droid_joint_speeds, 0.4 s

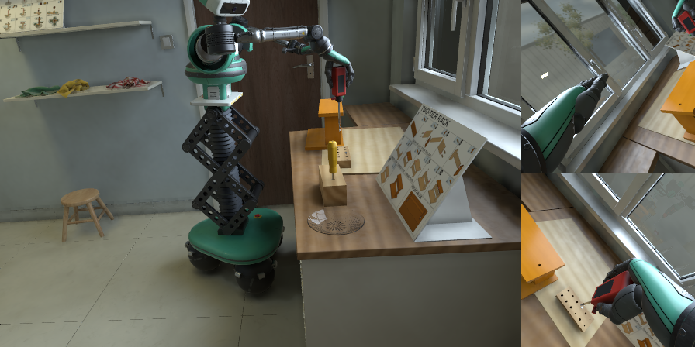R joints 118 69 -113 100 97 -52 6, 540 -290 1054, -3 3 -100, 91 41 -1, 35, tips 15 23 124, 22 73 126, 5 73 125, -12 74 121, -27 69 110. L joints 36 112 -52 118 30 24 57, 462 342 1078, 54 -33 -78, -61 48 -63, 29, tips 55 -104 74, 27 -144 97, 4 -153 102, -18 -145 97, -40 -123 85. Torso joints 294. Base. Camera 519 -1814 1291, -19 92 -36, 98 17 -9

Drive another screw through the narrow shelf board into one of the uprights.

[0.25, -0.22, 0.01, 0.38, -0.21, -0.16, 0.76, 0.79, 0.000, 0.000, 0.000, 0.000, 0.000, 0.000, 0.000, 0.000, 0.000, 0.000, 0.000, 0.000, 0.000, 0.000, 0.000, 0.00, 0.01, 0.01, 0.00, 0.00, 0.00, 0.01, 0.69, 0.000, 0.000, 0.000, 0.000, 0.000, 0.000, 0.000, 0.000, 0.000, 0.000, 0.000, 0.000, 0.000, 0.000, 0.000, -0.002, 0.000, 0.000, 0.000]
